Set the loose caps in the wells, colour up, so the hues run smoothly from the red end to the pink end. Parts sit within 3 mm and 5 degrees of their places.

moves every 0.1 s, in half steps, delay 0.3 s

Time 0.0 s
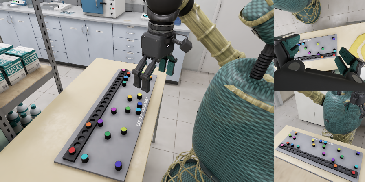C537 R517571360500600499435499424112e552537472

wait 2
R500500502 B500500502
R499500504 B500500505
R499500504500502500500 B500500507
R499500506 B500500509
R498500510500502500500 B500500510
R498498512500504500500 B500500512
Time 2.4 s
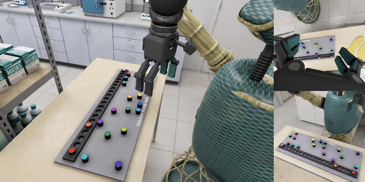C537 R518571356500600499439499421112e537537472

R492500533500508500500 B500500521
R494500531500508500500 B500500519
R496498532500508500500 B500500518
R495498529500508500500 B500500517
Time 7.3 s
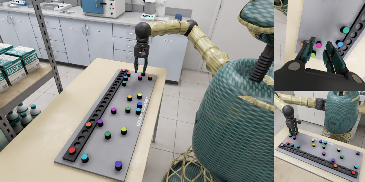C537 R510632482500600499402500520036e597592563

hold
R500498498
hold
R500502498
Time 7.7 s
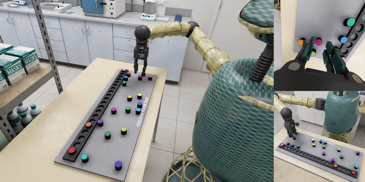C537 R510637486500600500403500523036e599594564

R501516496
R503530493
R503536494e501520504
R502532498
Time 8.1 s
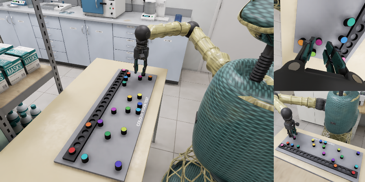C537 R510637486500600500403500523036e599594564

R500528500
R498520498500500500464
hold
R500502498
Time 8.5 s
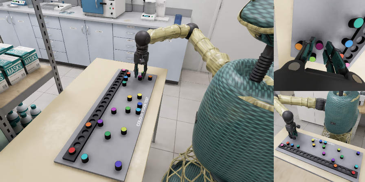C537 R511644485500600500403500523036e599597565

hold
hold
hold
hold
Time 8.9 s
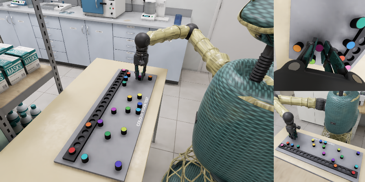C537 R511646485500600500403500523023e599598565

R500484500
R496468499
R481456505
R461452513
R432466524
R411484530e448492486
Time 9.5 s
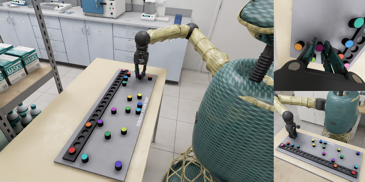C537 R511643485500600500403500523022e599596565

R407496531e446500486
R418502527
R435510522
R452520516
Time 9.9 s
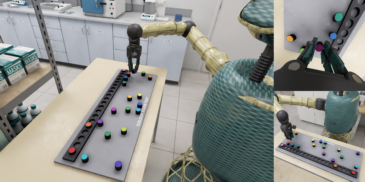C537 R497636490501600500403501523022e591593562

R472524509
R489522504
R498512500
hold
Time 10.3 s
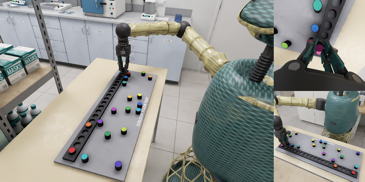C537 R483638495501600500403501523022e582593559

R500500498
hold
hold
R500510500
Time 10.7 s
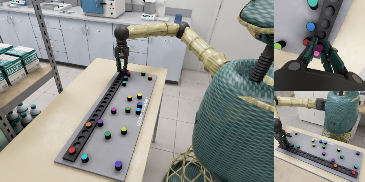C537 R481641495500600500403500523022e582594559

R500520500
R500524500
R500520498
R500512498
hold
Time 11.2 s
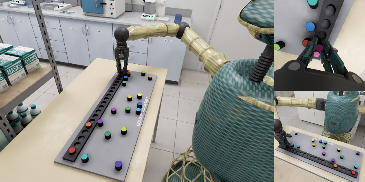C537 R481644495500600500403500523022e582595559

hold
R500500500500500500510
R500500500500500500507
hold
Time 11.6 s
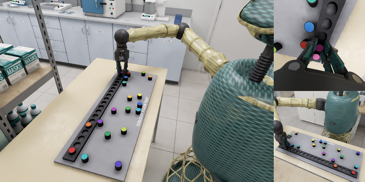C537 R481647495500600500403500523022e582596560

hold
R500496498
R500486498
R501474494500500500506
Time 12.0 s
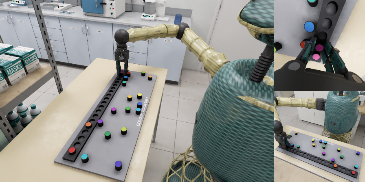C537 R481647495500600500403500523030e582596560

R500464478e487490494
R498462455
R495476428
R497490406
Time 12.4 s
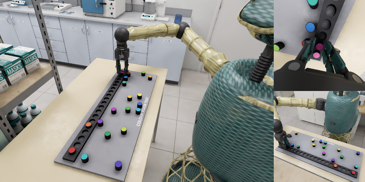C537 R481643495500600500403500523036e582594559

R497498394e438486470
R496500391e433486465
R495502393e432484461
R496500391e431482457
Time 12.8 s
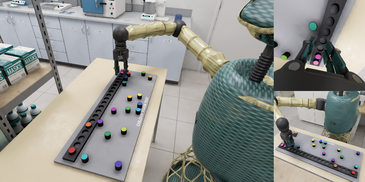C537 R481639481500600500403500523036e574590555

R496500391e430484452
R496500391e428486448
R495500393
R495500393
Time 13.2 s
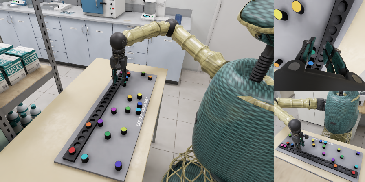C537 R480639455500600500403500523036e559587547

R495500393
R497500398e436486437
R497500408e442492440
R497502420e453490446
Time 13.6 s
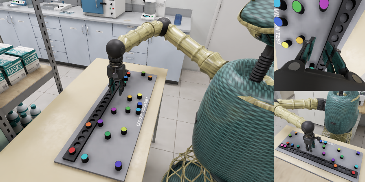C537 R479639431500600500403500523036e544583535

R498502435e462494454
R499504449e470498464
R498508467e480502476
R499510482e488504486
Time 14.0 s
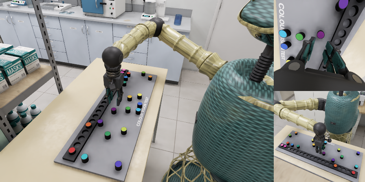C537 R478639412500600500403500523036e531580521

R499506492e495504495
R500502498e498504500
hold
hold
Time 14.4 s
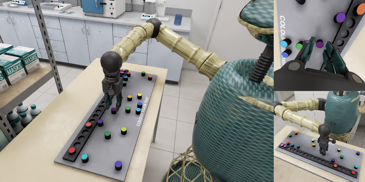C537 R478641406500600500403500523036e526580516

R498512502
R498526502
R498528502
R500522500502500500464
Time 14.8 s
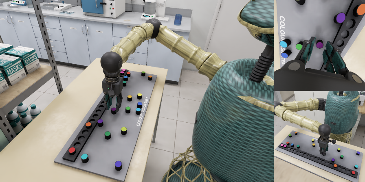C537 R478641406500600500403500523036e526580516

hold
R500502498
hold
hold
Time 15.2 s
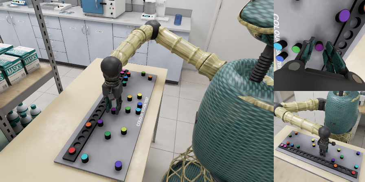C537 R478646406500600500403500523032e525582516

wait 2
R500486500
R500472502
R501460514
R500456531
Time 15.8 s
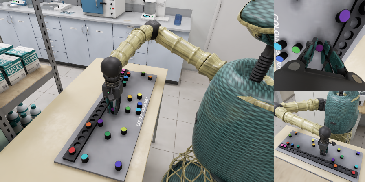C537 R478646406500600500403500523022e525582515

R501466559
R503482582e550510560
R502492596e557520568
R501496602
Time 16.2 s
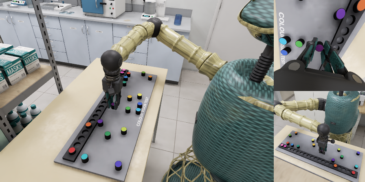C537 R478639409500600500403500523022e528579518

R503498602
R503500602500500500500
R503500602e565518555
R503498602e565522553
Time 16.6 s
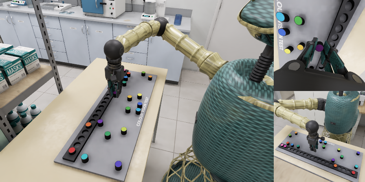C537 R478636426500600500403500523022e540581531

R503498602e563520546
R501500602e563516542
R502500600e560516538
R503500594e555516533
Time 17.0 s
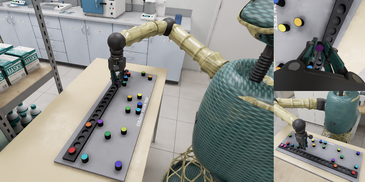C537 R479636449500600500403500523022e555585544

R501500584
R501506571
R500514553
R501522537
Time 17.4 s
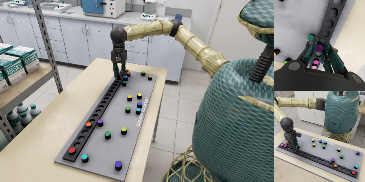C537 R479636474500600500403500523022e568589553

R500522520
R499518506
R500510500
hold
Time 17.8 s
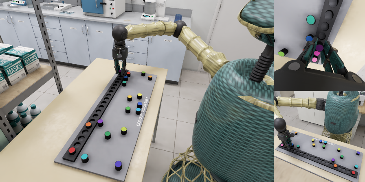C537 R479639486500600500403500523022e575592556

hold
hold
hold
hold
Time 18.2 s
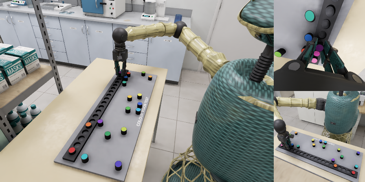C537 R479642487500600500403500523022e576593557

R499498496
hold
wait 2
R502504502
R502510502
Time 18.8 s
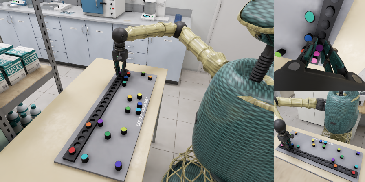C537 R479642487500600500403500523022e576593557

R502516502
R500518500
R500516500
R500514498
hold
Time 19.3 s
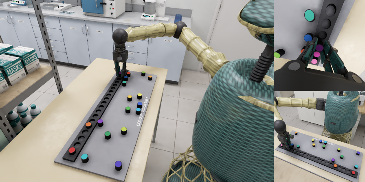C537 R479644487500600500403500523022e576593557

hold
hold
R500500498500500500510
R500500500500500500505
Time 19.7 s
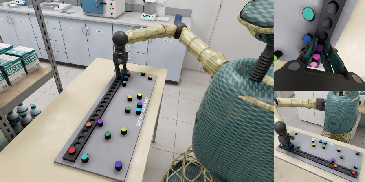C537 R479647487500600500403500523022e576594557

hold
hold
R500492498e498504500
R500478498
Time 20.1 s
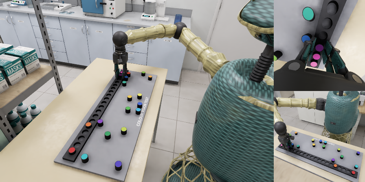C537 R479647487500600500403500523028e576594557

R498466487500500500508
R496460467
R491468439500498500500
R487482414
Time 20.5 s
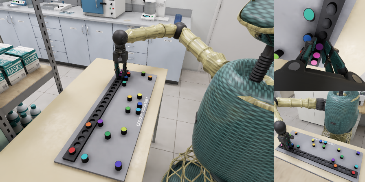C537 R479644487500600500403500523028e576595557

R484494399500496500500e432486463
R483500393500494500500e425492457
R484502391500492500500
R486500392500492500500
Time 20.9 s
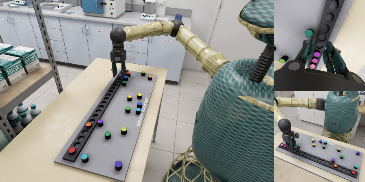C537 R477638473500600500402500522036e569589553

R486500390500492500500
R484500391500492500500e426488439
R484500391500490500500e426492437
R484500391500490500500e429492434
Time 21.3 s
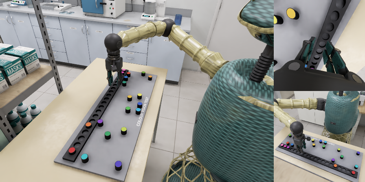C537 R474639452500600501402500517036e552586543

R484500391500490502500e432492430
R484502391498490502500
R483500393498492500500
R485500393500492500500
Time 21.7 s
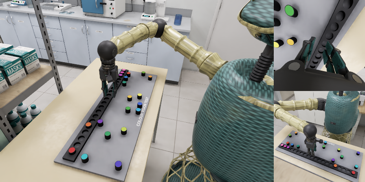C537 R471638429500600501401500511036e536583528

R486500400500492500500
R488500410500492502500e454500430
R489502427498494502500
R491504441498496500500
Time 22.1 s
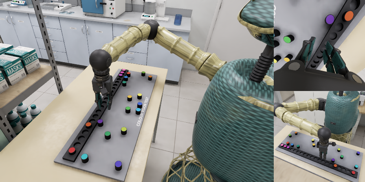C537 R467639403500600501400500503036e523581511

R494508458500496500500
R497510473
R499510486
hold
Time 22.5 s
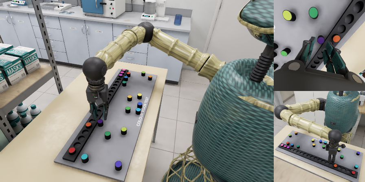C537 R465639388500600500400500499036e514581498

hold
hold
hold
hold
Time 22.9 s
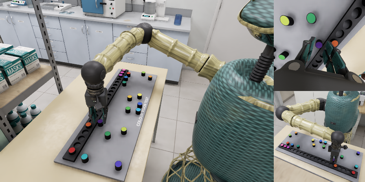C537 R465641385500600501400500498036e512581494

hold
R500500502
hold
R500500500
hold
R500502498
R502512498
R502524498
R502528500
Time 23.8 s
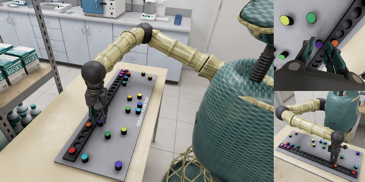C537 R465641385500600500400500498036e512581494

R500522500500500500464
hold
hold
hold
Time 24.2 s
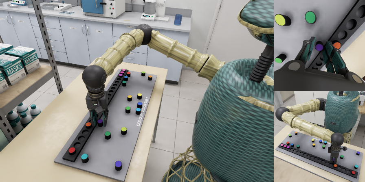C537 R465646385500600501400500498036e512583495

hold
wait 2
R502486500
R502472502
R503458515
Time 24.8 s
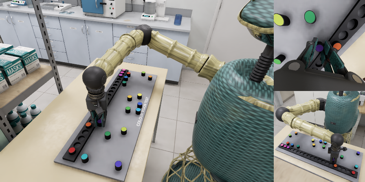C537 R465646385500600500400500498022e512584495

R504454533
R509466563500502500500e531496553
R513482586500504500500
R514494600500506500500
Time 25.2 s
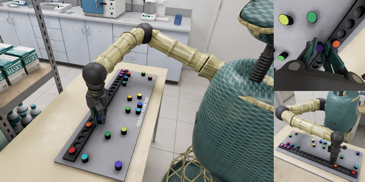C537 R465641386500600501400500498022e513581496

R514496602500506498500
R515498603500506498500
R513500604500508498500e559514576
R513500604500510500500
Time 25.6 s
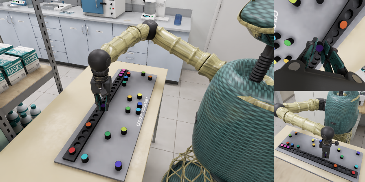C537 R467636400499600500400499500022e522580510

R514500602500510500500
R515498603502508500500
R515498603502508498500e566514561
R514498602500510498500e567516557
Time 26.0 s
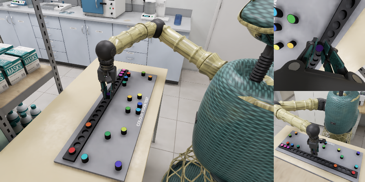C537 R470636423500600500400500506022e535583527

R511500604500510500500e569514554
R512498602502510500500e568514549
R513498596502508500500e565514545
R513502586500508500500e558514537
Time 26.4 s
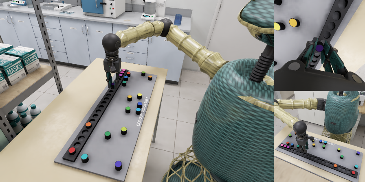C537 R473636448500600500401500513022e550585540

R511506573500506500500e549514530
R508514556502504500500
R505522540502504500500
R502522521
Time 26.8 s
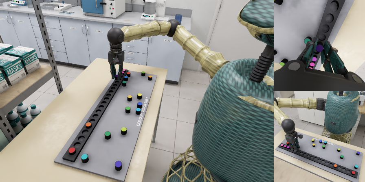C537 R476636470500600500402500520022e564589550

R501518506500502500500
R500510498
R500504498
hold
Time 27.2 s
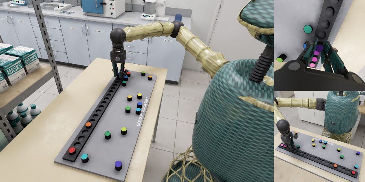C537 R477640479499600500403499523022e570592554

hold
R498510498
R500520498
R500524498
R500520500
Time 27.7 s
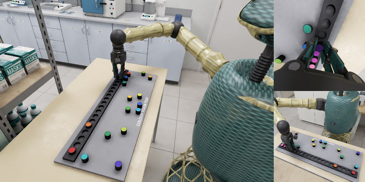C537 R477642479500600500403499523022e570592554

R500512498
R500502498
hold
hold
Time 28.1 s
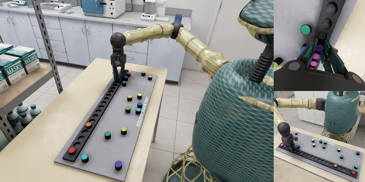C537 R477646479500600500403500523022e570594554

hold
R500500498500500500510
R500500498500500500505
hold
hold
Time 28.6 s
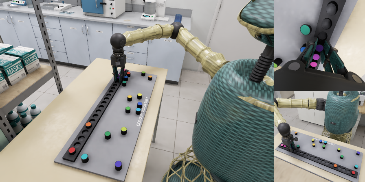C537 R477647479500600500403500523023e570594554

R500498500
R500486500
R501472496500500500508
R502462480
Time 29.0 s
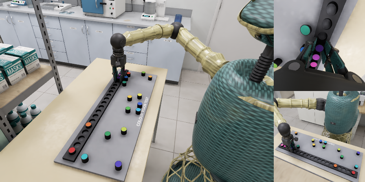C537 R477647479500600500403500523028e570594554

R503462460e478484486
R505474432e463486479
R507488410e451484470
R509496398e442482463
